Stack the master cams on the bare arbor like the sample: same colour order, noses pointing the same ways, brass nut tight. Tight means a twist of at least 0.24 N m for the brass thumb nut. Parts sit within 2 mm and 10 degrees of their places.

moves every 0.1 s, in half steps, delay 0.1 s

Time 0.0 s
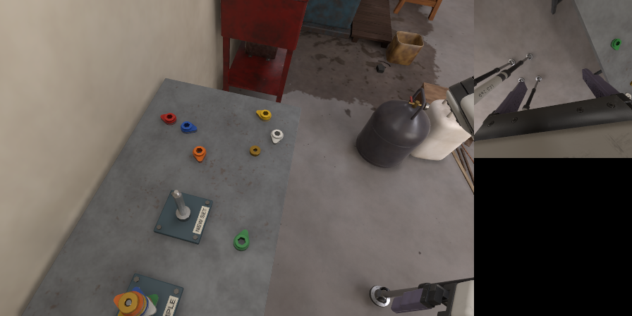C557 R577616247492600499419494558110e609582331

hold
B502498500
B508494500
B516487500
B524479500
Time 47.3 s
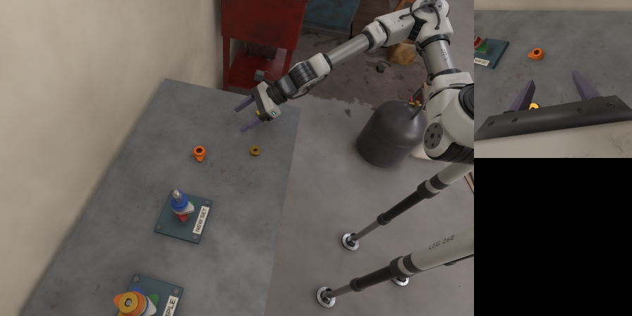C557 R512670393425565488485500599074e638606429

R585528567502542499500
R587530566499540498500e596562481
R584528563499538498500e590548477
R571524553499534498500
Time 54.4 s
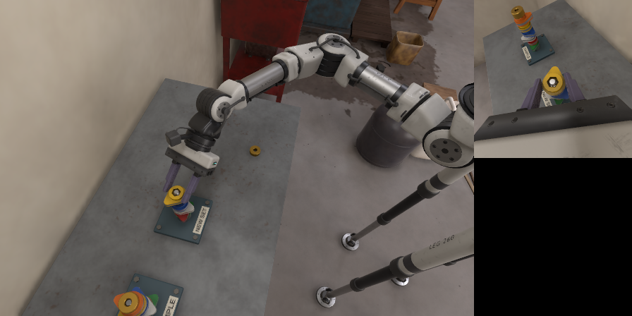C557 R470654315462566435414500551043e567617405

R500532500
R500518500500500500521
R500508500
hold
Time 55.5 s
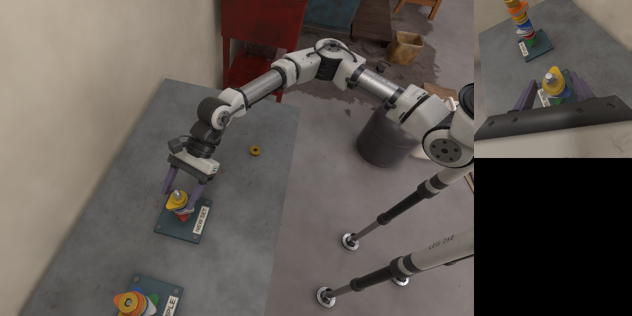C557 R470659315462566435414500551064e567620406

R528488579498492501500
R526502591498490501508
R518522598498490501500
R513534596498492501510
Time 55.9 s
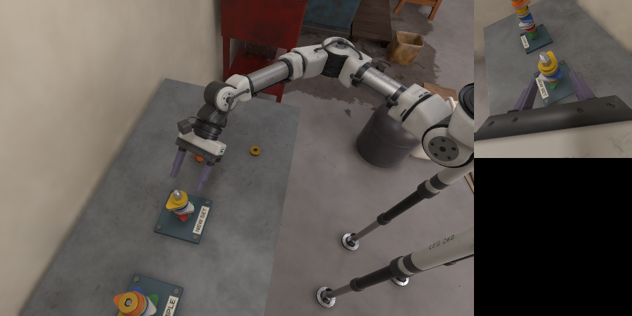C557 R475657331465565432411500546070e577625414

R510544595497492499500
R508546594498492501500
R506548595500490500500
R505548593500492500500
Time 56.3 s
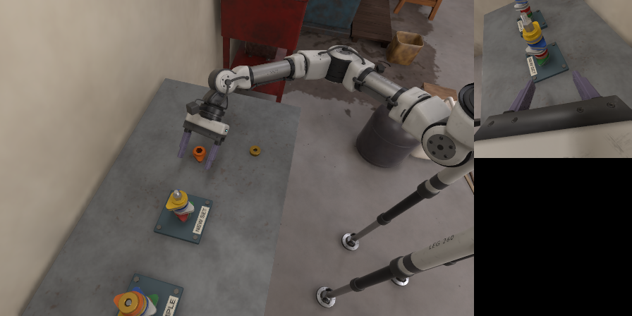C557 R477666350468563429409500541074e583634417

R507546592500492500500
R506544590498492501500
R505538576498494501500
R503528555500496500500
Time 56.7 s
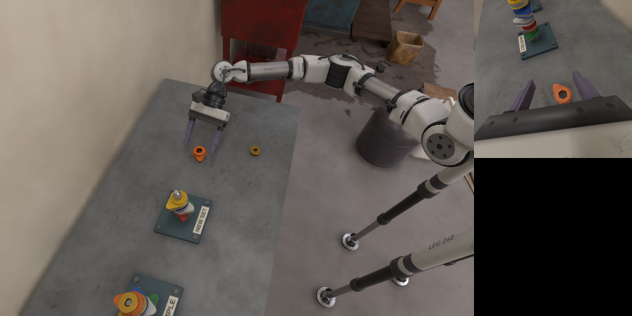C557 R478675369472563427406500535074e585640417

R503516529
R500506511500498500500
hold
hold
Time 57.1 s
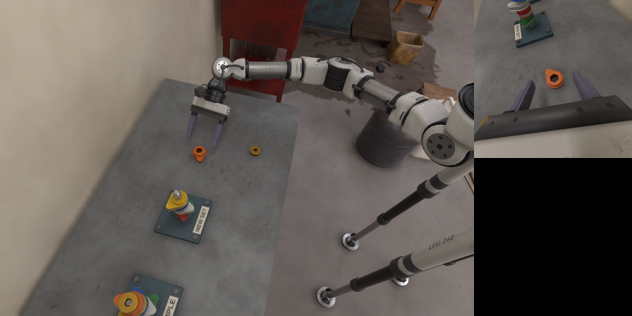C557 R478678374474562426406500533074e584641416

hold
R496514491502500499493
R493530481502500499488
R491536478
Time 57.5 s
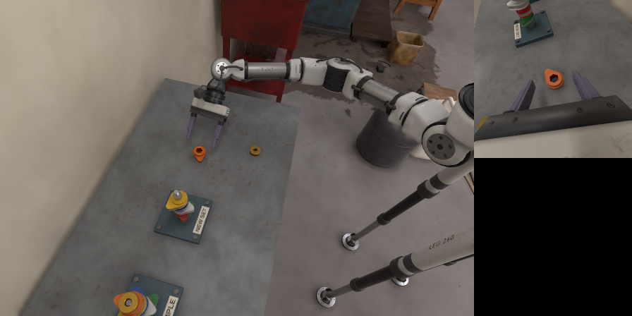C557 R477679373474563427406500533074e584641416

R493530481500500500486
R494524485
R498522490
R498514494
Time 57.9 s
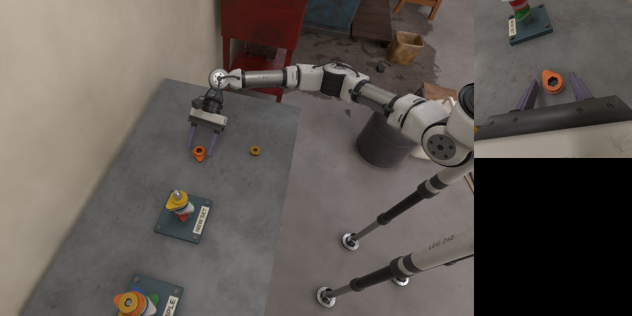C557 R476686369474563427406500533060e582644414

hold
hold
R502500499500500500460
R502500499500500500460
R500500500500500500460
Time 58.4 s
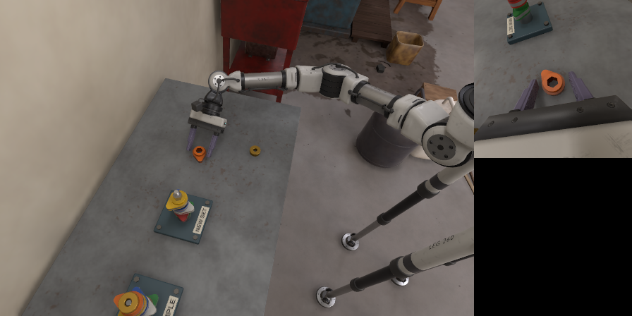C557 R476687369474563427406500533060e582645414

hold
hold
R500500500500500500460
R500500500500500500490
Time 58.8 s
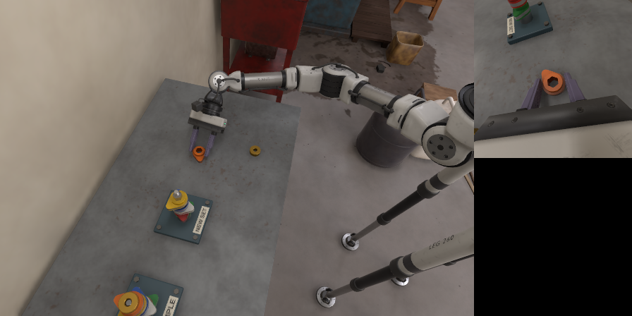C557 R476687369474563427406500533044e582645414

R500500500500500500490
R500500500500500500490
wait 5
R499476496500508500500
R496454491500516500500
R493440483498528501500
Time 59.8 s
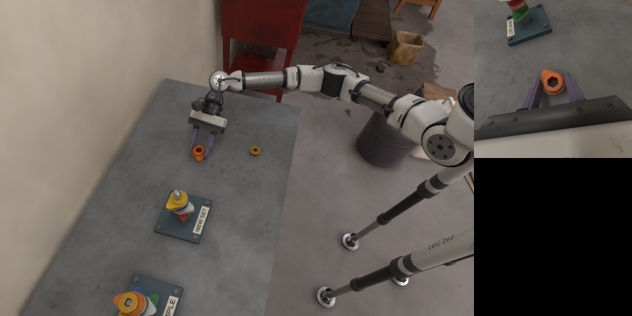C557 R475683368470563429408500538043e584643415

R493446477498534501500
R492452475498540501500
R491452473500540500500
R491454471500540500500e519434520
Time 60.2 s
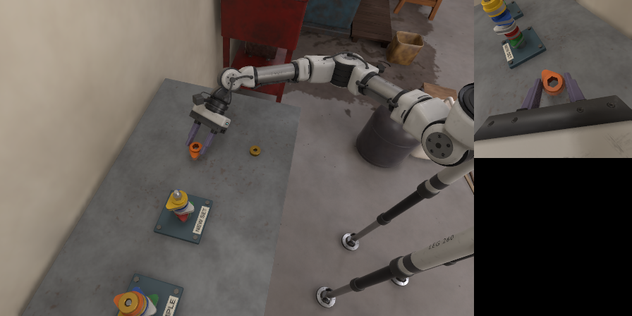C557 R474674364455563437419500558043e589638419

R490456470500540500500e508418514
R492458469500540500500e501402508
R493458466500540500500
R493460466500540500500
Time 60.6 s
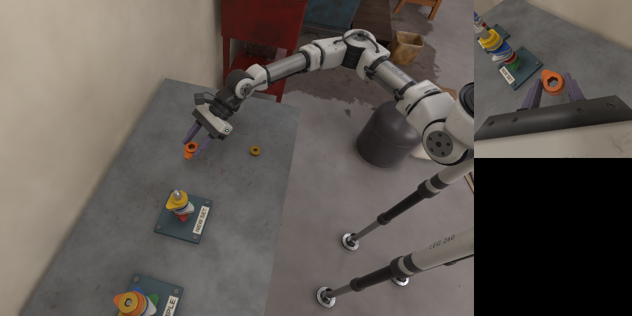C557 R472664357438563454441499580043e591616422

R494460464498540501500
R495462461498540501500
R493462462498540501500
R492462464498540501500
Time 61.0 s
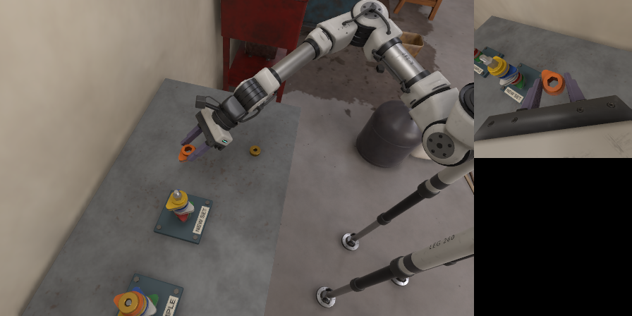C557 R471657349427563473464499593043e586599417

R493462466498542501500
R494462464500542500500
R496464463500540500500
R496468463500540500500
